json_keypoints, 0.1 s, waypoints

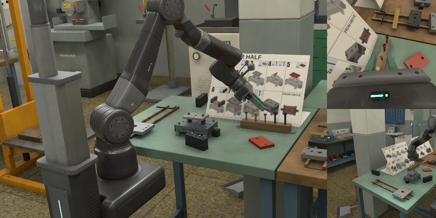R 596 -324 101, 26 -65 -71, -93 -37 0, 31. Base. Camera -932 -913 652, 78 54 -31, 55 -83 -8
{"arm": {"points": [564.5, -245.5, 186.5, 619.5, -314.0, 100.8, 572.2, -333.1, 100.9]}, "base": [0.0, 0.0, 0.000]}

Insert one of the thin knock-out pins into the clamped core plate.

{"arm": {"points": [564.4, -245.4, 186.4, 619.5, -313.8, 100.7, 572.2, -332.9, 100.8]}}
